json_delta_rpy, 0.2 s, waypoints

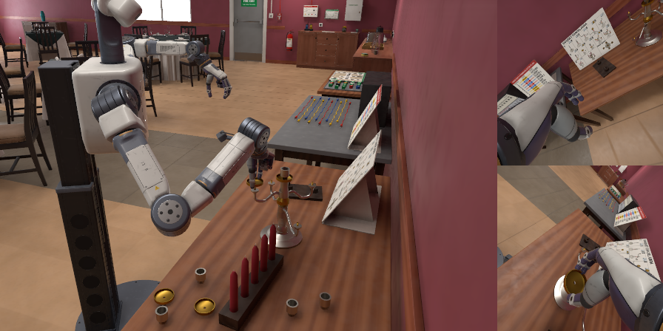R 474 -202 232, 0 0 -100, 43 90 0, 48, tips 15 7 125, 24 71 126, 7 70 125, -10 43 56, -22 42 51. L 429 400 373, 0 0 -100, -91 42 0, 55, tips 15 -12 125, 24 -82 125, 6 -82 126, -10 -40 66, -21 -39 59. Base. Camera 223 -1291 769, 19 90 -40, 98 -20 2

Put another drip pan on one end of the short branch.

{"right": {"position": {"x": -0.2, "y": 0.3, "z": -12.9}, "rotation": {"roll": -0.3, "pitch": 0.0, "yaw": 0.4}, "grip": 0.35, "thumb": {"thumb_x": 0.8, "thumb_y": 16.0, "thumb_z": -0.6}, "index": {"index_x": -1.1, "index_y": -8.6, "index_z": -1.9}, "middle": {"middle_x": -0.3, "middle_y": -7.7, "middle_z": -1.8}, "ring": {"ring_x": -0.1, "ring_y": 0.3, "ring_z": -0.1}, "little": {"little_x": 0.6, "little_y": 0.2, "little_z": 0.7}}, "left": {"position": {"x": -0.2, "y": -0.2, "z": 0.0}, "thumb": {"thumb_x": 0.0, "thumb_y": -0.1, "thumb_z": 0.0}, "ring": {"ring_x": -0.1, "ring_y": 0.1, "ring_z": 0.0}, "little": {"little_x": -0.4, "little_y": 0.0, "little_z": -0.7}}}
